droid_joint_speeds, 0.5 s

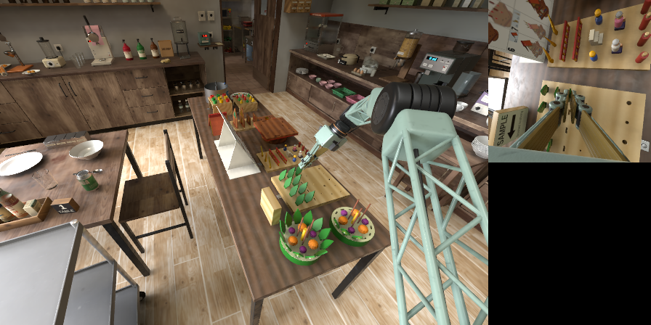R joints -20 67 55 31 69 -48, 910 491 74, -28 40 -87, 73 -50 -47, 5. Torso joints 153. Base. Camera 49 261 788, 62 45 -64, 59 -80 0

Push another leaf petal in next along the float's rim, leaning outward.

[-0.06, -0.28, 0.33, -0.34, -0.11, -0.72, 0.97, 0.000, 0.000, 0.000, 0.000]
